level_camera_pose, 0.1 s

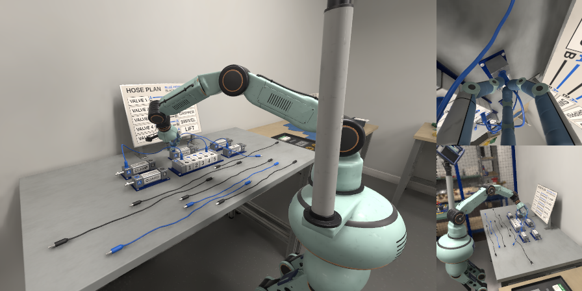R -217 388 1008, 10 79 60, 5 -61 79, 5, tips 0 -18 147, 7 1 143, -6 0 142. Base. Camera 1321, 1 36 93, 100 -3 0
R446597502510579560505439579005t500500500i500500500m500500500 B500500500

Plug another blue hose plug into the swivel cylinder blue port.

R446600502511579560505439579009i485495490m515495490
